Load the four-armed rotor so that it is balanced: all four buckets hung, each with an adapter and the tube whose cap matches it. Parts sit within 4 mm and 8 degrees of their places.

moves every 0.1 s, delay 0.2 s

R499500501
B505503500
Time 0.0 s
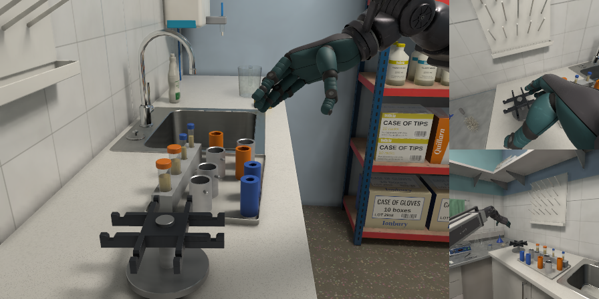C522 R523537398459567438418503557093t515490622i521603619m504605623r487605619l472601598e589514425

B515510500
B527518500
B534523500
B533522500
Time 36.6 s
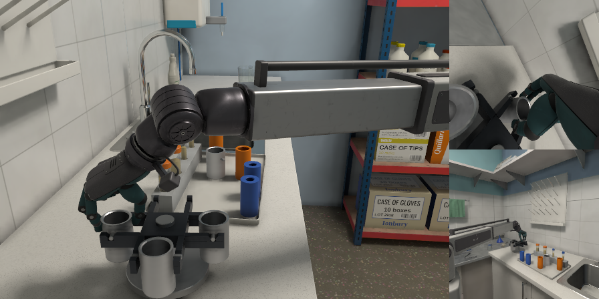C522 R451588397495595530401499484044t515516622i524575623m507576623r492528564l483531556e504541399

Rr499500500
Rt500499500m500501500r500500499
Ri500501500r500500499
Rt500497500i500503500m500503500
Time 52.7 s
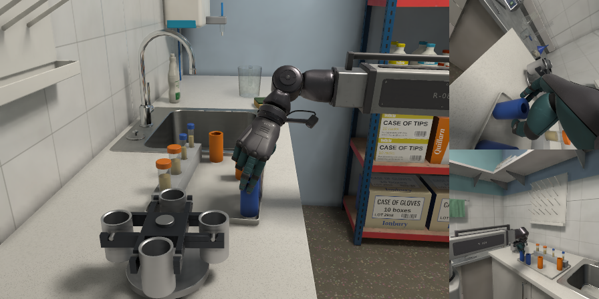C522 R512594448469595509468499405045t515517622i524578623m506576623r491531578l481532571e557547468

Rt500498500i500497500m500498500
Rt501504498i499494499m500494498r500500498l501500499
Rt502513496i499491498m500492497r500499496l502499497
Rt502520494i499490498m500490497l502499496
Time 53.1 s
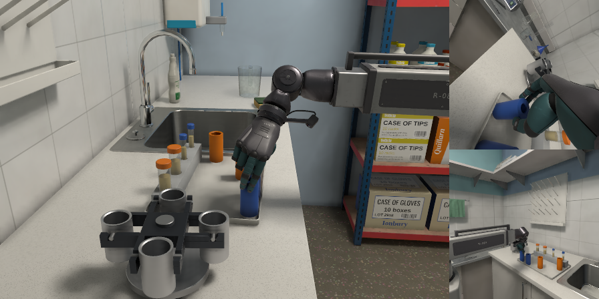C522 R512594447469595509468499405037t515520622i524572623m506573624r491531578l481532571e557547468

Rm500492498r500499496l502499496
Rt502520495i499490499m500491498r500499496l502500496
Rm499490497r500499496l501500496
Ri499489498r500499496l501499496
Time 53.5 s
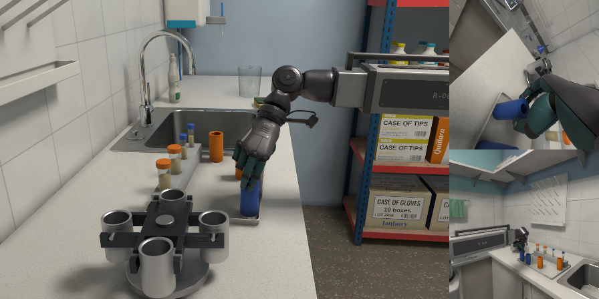C522 R512594448469595509468499405034t515522621i524571623m506571623r492530574l483531566e557547468

R499498500r500499496l501499496
R499492500m500490497r500499496l501500497
R499482500r500499496
R499468499r500499496l500501498
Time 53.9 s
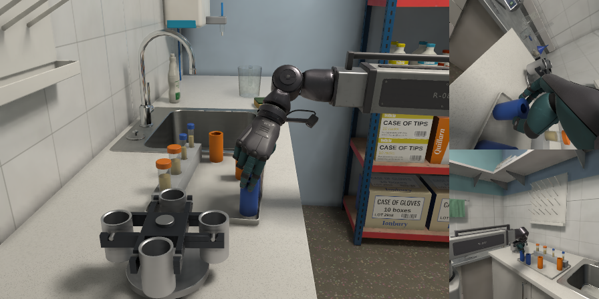C522 R512593447469595509468499405034t515521622i524571623m506571623r492529570l484530560e557547468

R497456496
R495450489500499500500m500491497r500500496l500501498
R492450481
R488457470500498500500
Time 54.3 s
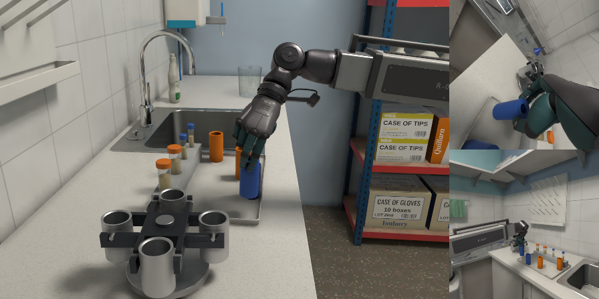C522 R511579446469595509468499405034t515521622i524571623m506571623r492528567l483531558e557537467

R484467461500497499500
R482479453500497499500
R480489450500497500500
R480496448499497500500
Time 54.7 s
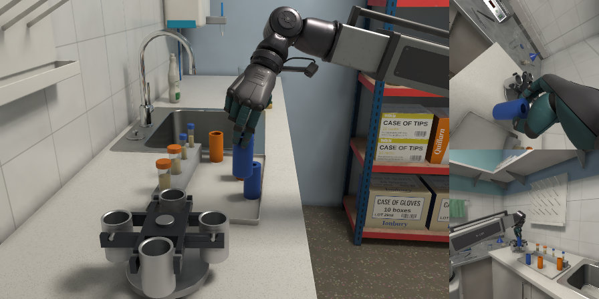C522 R506562432470595509471500404034t515521622i524571623m506571623r492528565l483531556e551522457

R480500448499497500500
R481503450499497500500
R483505455499497501500
R487507467
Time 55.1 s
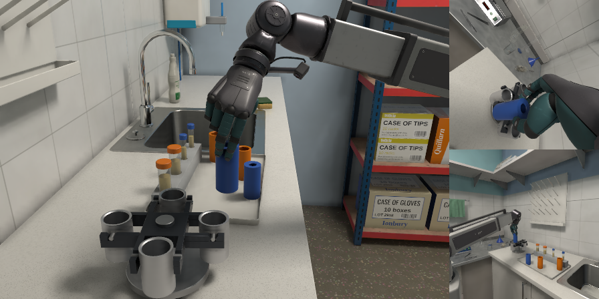C522 R498561410470595508475500403034t515521622i524571623m506571623r492528565l483531556e542519440

R492507479500498500500
R496505491
hold
R500500501499500501500
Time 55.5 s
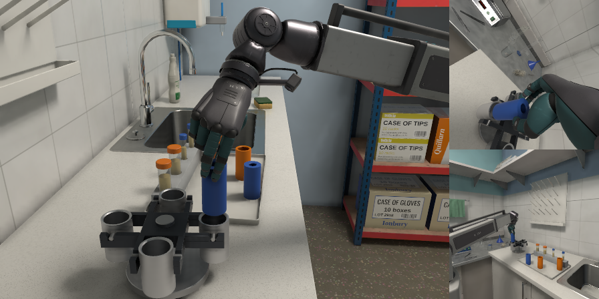C522 R494563397470595507478501402034t515521622i524571623m506571623r492528565l483531556e535520427

hold
hold
hold
hold
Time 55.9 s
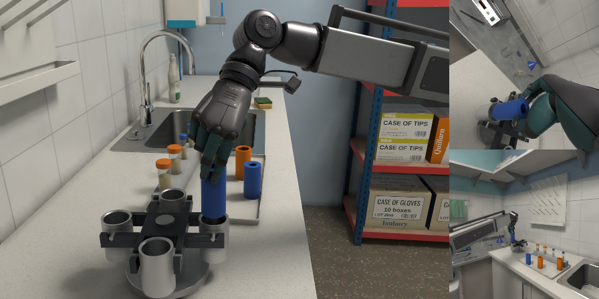C522 R493563397469595507478500402034t515521622i524571623m506571623r492528565l483531556e535521427

R500500502
hold
R499499502
R499499502
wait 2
R499505502499500499500
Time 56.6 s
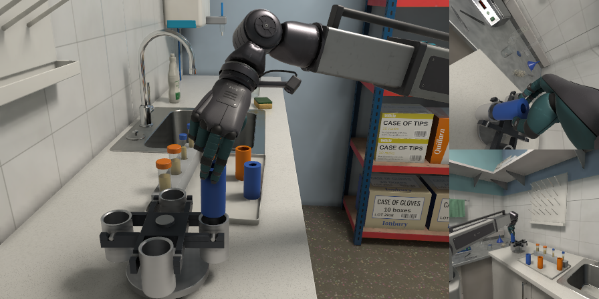C522 R493563397469595507478500402034t515521622i524571623m506571623r492528565l483531556e535521427

R499509502498500499500
R499511502
R500512502
R500518501
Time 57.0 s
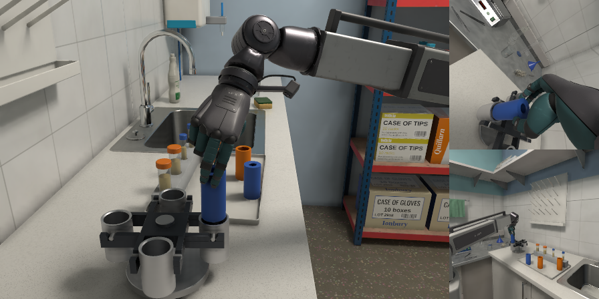C522 R493566397470595505478498402034t515521622i524571623m506571623r492528565l483531556e535523428

R500525501
R500528501
R500529502
R500522501
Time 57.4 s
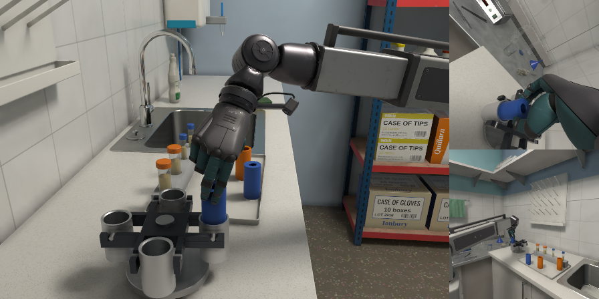C522 R493575397470595505478498402034t515521622i524571623m506571623r492528565l483531556e535529428

R500515501
R500507501
hold
hold
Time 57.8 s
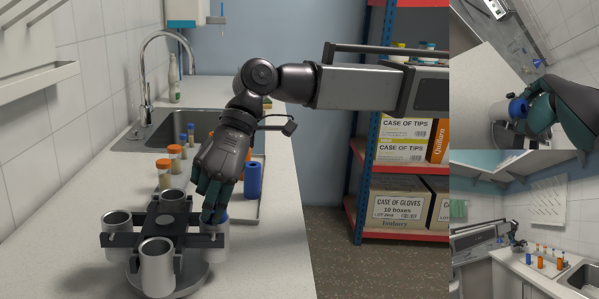C522 R493583397470595505478498402034t515521622i524571623m506571623r492528565l483531556e536538428

hold
Rt501510498i499495499m500495499
R499501501t500501500i499500500m500501500r500500501
Rt500499500i500501500r500500501
Rr500500499
Rt500499500i501501500m500501500r500500499
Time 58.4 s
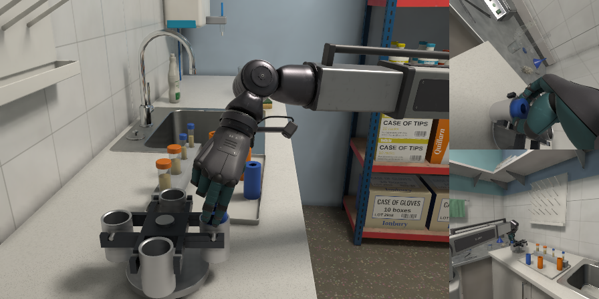C522 R494583397470595505478498402036t515520622i524571623m506571623r492528565l483531556e536538428

Ri500501500
Rt500496500i500506500m500505500r500500501l500500501
Ri500508500m500505500r500501505l499500502
Rt500498500i500508500r500501505l499500507
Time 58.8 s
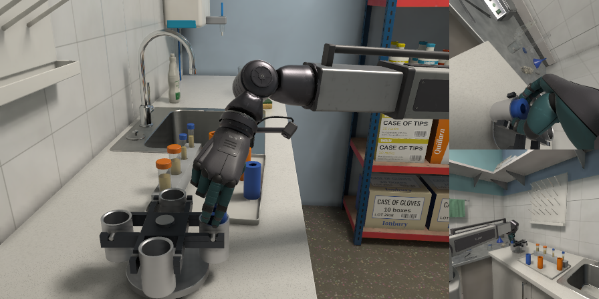C522 R493584397470595505478498402039t515519622i524572623m506573623r492528565l483531556e536538428

Ri499506500r499502508l499500510
R500498501i499500500r499502508l500501507
R500491501i500498500r500501503
R500484504r500501503l500501502
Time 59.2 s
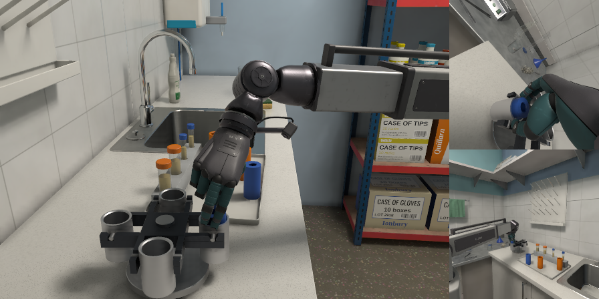C522 R493584397470595505478498402048t515516622i524581623m506578623r492529571l482531563e535538428

R501479516499502500500l500500505
R504478531500504500500t500499500i500501500m500502500
R507483544500505500500i500501500l500500502
R508491551500506500500l500501501
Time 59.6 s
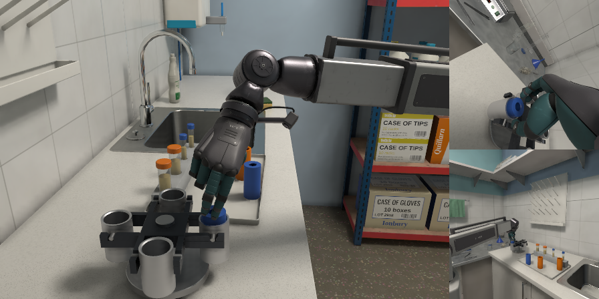C522 R494578399470595505477498403047t515516622i524579623m506578623r492531577l482532568e536534430

R509496555500507500500
R509498556501507500500
R509499556501507500500
R509500556501507500500
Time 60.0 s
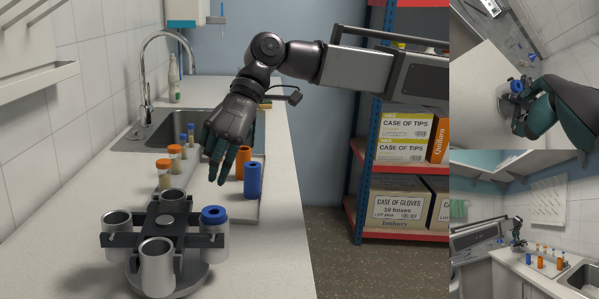C522 R497573419470595507469497405050t515515622i524580623m506580623r491531578l482532570e542530446

R509500555501507500500
R509500555501507500500
R509500556501507499500
R508501555501507499500
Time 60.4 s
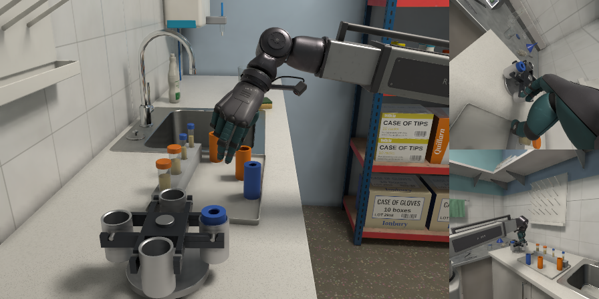C522 R502573443470595511460498408050t515515622i524580623m506580623r491531578l482532570e549530463

R508501555501507500500
R509501556501507500500
R509503555501507500500
R508508554501506500500
